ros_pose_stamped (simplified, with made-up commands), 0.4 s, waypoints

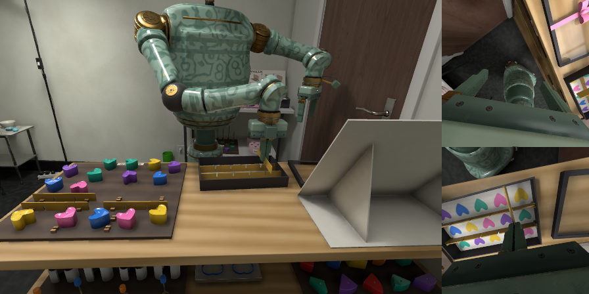R 459 -1 67, 1 0 -100, 37 93 0, 1. L 353 286 149, 0 -1 -100, 35 -94 1, 110. Base. Camera 985 -451 366, -82 45 -37, 47 88 2
right_pose: {position: {x: 0.4593, y: -0.0013, z: 0.0673}, orientation: {x: 0.188, y: 0.982, z: 0.001, w: 0.003}}
right_gripper: {position: 0.0014}
left_pose: {position: {x: 0.3530, y: 0.2856, z: 0.1488}, orientation: {x: 0.984, y: 0.179, z: -0.002, w: 0.003}}
left_gripper: {position: 0.1100}
base: {forward: 0.0000, left: 0.0000, turn_left: 0.000}

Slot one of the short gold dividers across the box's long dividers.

right_pose: {position: {x: 0.4589, y: -0.0020, z: 0.0578}, orientation: {x: 0.187, y: 0.982, z: 0.002, w: 0.003}}
right_gripper: {position: 0.0004}
left_pose: {position: {x: 0.3530, y: 0.2855, z: 0.1488}, orientation: {x: 0.984, y: 0.179, z: -0.002, w: 0.003}}
base: {forward: 0.0003, left: 0.0000, turn_left: 0.001}
